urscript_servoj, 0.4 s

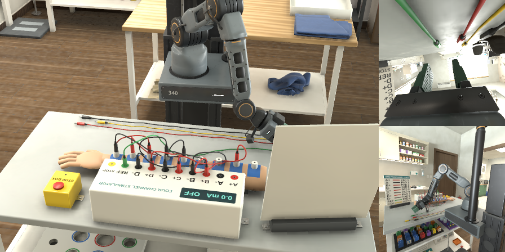R joints -32 48 111 111 47 24, 421 376 63, 6 84 -53, -100 7 0, 44. Torso joints 518. Base. Camera 1871 183 1035, -83 -8 -54, -10 99 0
servoj([-0.5556, 0.8403, 1.9312, 1.9422, 0.8281, 0.4137])
rq_move(137)
set_torso([0.518])
set_base([0.000, 0.000, 0.0000])

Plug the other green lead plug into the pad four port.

servoj([-0.5627, 0.8828, 1.9146, 1.9904, 0.8294, 0.3762])
rq_move(207)
set_base([0.000, 0.000, 0.0002])
